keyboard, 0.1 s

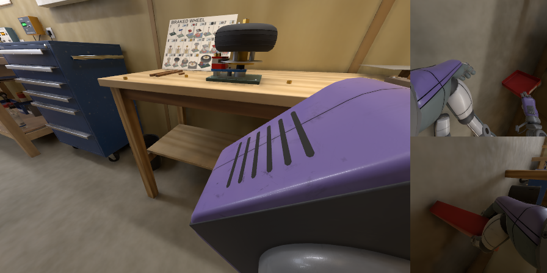R 210 739 440, 36 63 69, -93 33 19, 3, tips 17 33 122, 22 51 122, 6 51 123, -10 43 56. L -135 662 99, 89 0 46, 16 -94 -30, 96, tips 15 26 115, 22 -118 116, 4 -119 117, -12 -120 113. Base. Head -69 31. Camera 910, 0 52 85, 100 0 0

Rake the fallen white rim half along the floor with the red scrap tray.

R> d1 x3
